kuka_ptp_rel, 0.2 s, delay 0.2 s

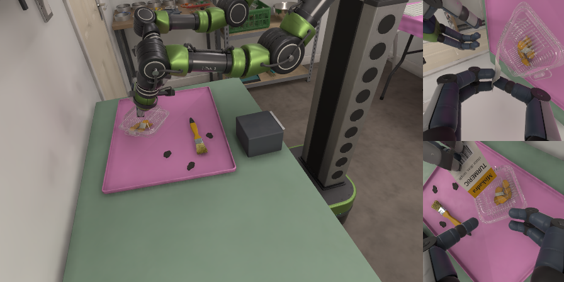R joints -11 36 64 57 -97 60, 691 41 963, 31 43 -85, 64 -75 -15, 47, tips 0 -32 129, 12 31 130, -12 32 131. L joints 5 34 70 17 -86 -89, 737 124 989, 26 -82 -50, 19 55 -81, 0, tips 0 6 129, 12 -6 130, -12 -7 130. Torso joints 660. Base. Camera 663 900 1411, -14 -75 -64, -97 25 -7

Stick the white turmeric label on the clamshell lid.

R: PTP_REL {A1 -0.02, A2 -0.05, A3 0.12, A4 -0.01, A5 -0.02, A6 0.06}
R: GRIP(47.2)
L: PTP_REL {A1 -0.12, A2 0.39, A3 -0.52, A4 -0.20, A5 -0.21, A6 -0.29}
L: SET_middle({middle_x 0.0, middle_y 1.0, middle_z -1.0})
